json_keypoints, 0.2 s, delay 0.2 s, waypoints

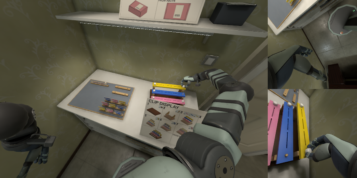R 432 -669 166, -1 1 -100, 98 18 -1, 12, tips 12 25 104, 21 49 105, 6 51 105, -9 37 47. L 265 248 338, -71 44 -55, -62 0 79, 81, tips 13 10 103, 18 -89 104, 3 -90 105, -11 -90 102. Base. Head -26 47. Camera 125 -37 718, 61 -29 -73, -43 -90 0
{"right": {"points": [432.6, -670.3, 286.3, 415.9, -671.8, 166.4, 447.5, -666.1, 166.2], "thumb": [11.5, 25.2, 104.3], "index": [20.6, 48.9, 105.4], "middle": [5.6, 50.9, 105.1], "ring": [-9.1, 36.5, 47.0]}, "left": {"points": [349.8, 194.5, 403.7, 234.0, 247.7, 377.1, 296.1, 248.1, 298.0], "thumb": [12.6, 10.3, 103.3], "index": [17.7, -89.0, 104.3], "middle": [3.4, -89.5, 105.3], "ring": [-10.6, -90.1, 102.1]}, "base": [0.0, 0.0, 0.000], "head": [-0.449, 0.821]}

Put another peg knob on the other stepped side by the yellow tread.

{"right": {"points": [431.9, -670.5, 282.4, 421.6, -671.5, 162.5, 441.2, -667.8, 162.4], "thumb": [11.6, 33.3, 102.3], "index": [19.1, 44.8, 103.4], "middle": [5.3, 46.4, 103.3], "ring": [-9.1, 36.6, 47.0]}, "left": {"points": [349.4, 194.6, 404.0, 233.8, 247.8, 377.1, 296.1, 248.2, 298.1]}, "base": [-0.3, -0.6, 0.000]}
